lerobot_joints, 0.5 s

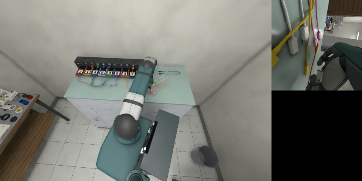R joints 84 78 51 110 118, 132 -452 24, 47 59 -65, -78 63 0, 16, tips 17 25 106, 17 69 108, 6 44 75. Torso joints 863. Base. Head -66 55. Camera -30 106 784, 23 -52 -82, -91 -41 0
{"j1.pos": 83.9, "j2.pos": 77.7, "j3.pos": 50.7, "j4.pos": 110.5, "j5.pos": 117.5, "grip.pos": 17, "thumb_x.pos": 16.6, "thumb_y.pos": 25.0, "thumb_z.pos": 106.3, "index_x.pos": 17.3, "index_y.pos": 69.2, "index_z.pos": 107.6, "middle_x.pos": 6.2, "middle_y.pos": 43.6, "middle_z.pos": 74.7, "t1.pos": 863.0, "forward.pos": 0.0, "left.pos": 0.0, "turn_left.pos": 0.0, "pan.pos": -65.9, "tilt.pos": 55.0}

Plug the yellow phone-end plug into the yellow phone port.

{"j1.pos": 83.8, "j2.pos": 83.5, "j3.pos": 43.9, "j4.pos": 112.9, "j5.pos": 118.6, "grip.pos": 17, "thumb_x.pos": 16.5, "thumb_y.pos": 24.9, "thumb_z.pos": 106.3, "index_x.pos": 17.2, "index_y.pos": 68.9, "index_z.pos": 107.1, "middle_x.pos": 6.2, "middle_y.pos": 43.6, "middle_z.pos": 74.9, "t1.pos": 863.0, "forward.pos": 0.0, "left.pos": 0.0, "turn_left.pos": 0.0, "pan.pos": -65.9, "tilt.pos": 55.0}
